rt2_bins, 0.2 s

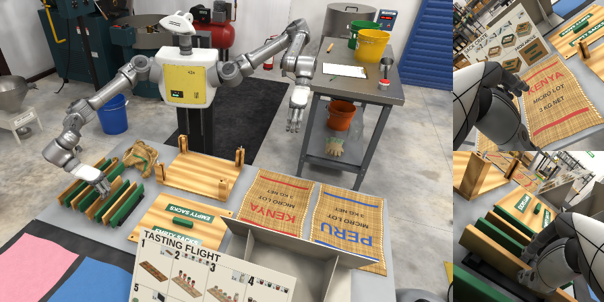R 783 -202 57, 4 20 -98, 21 96 21, 5, tips 17 39 134, 25 60 135, 6 61 135, -11 60 132. L 481 526 273, 0 -1 -100, -99 16 0, 104, tips 9 10 133, 25 -112 135, 6 -113 135, -11 -113 131. Base. Camera 1584 356 918, -80 -7 -60, -11 99 2

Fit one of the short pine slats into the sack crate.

0 127 128 138 128 128 128 255 128 128 128 128 128 128 128 128 128 128 128 128 128 128 128 128 128 128 0 128 128 128 128 128 128 128 128 128 128 128 128 128 128 128
